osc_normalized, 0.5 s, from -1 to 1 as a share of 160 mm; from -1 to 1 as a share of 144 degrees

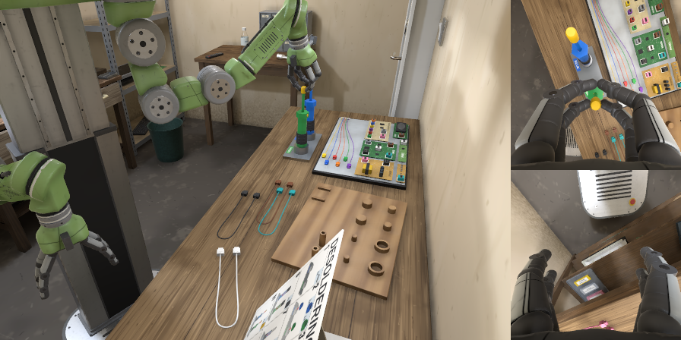R 272 -145 842, 0 0 -100, 9 100 0, 126, tips 18 -74 147, 18 74 147, -18 74 147, -18 -74 147. L 231 696 1061, -3 34 -94, 100 9 0, 0, tips 18 9 144, 18 -6 143, -18 -15 146, -18 15 146. Base. Camera 959 -232 1427, -63 58 -51, 69 72 -3

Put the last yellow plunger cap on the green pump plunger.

[0.000, 0.000, 0.000, 0.000, 0.000, 0.000, -1.00, 0.000, 0.000, 0.000, 0.000, 0.000, 0.000, 0.000, 0.000, 0.000, 0.000, 0.000, 0.000, -0.002, -0.002, -0.050, 0.000, 0.000, 0.000, 0.87, 0.000, 0.051, 0.023, 0.000, -0.077, 0.035, 0.000, -0.070, 0.034, 0.000, 0.070, 0.034, 0.000, 0.000, 0.000]
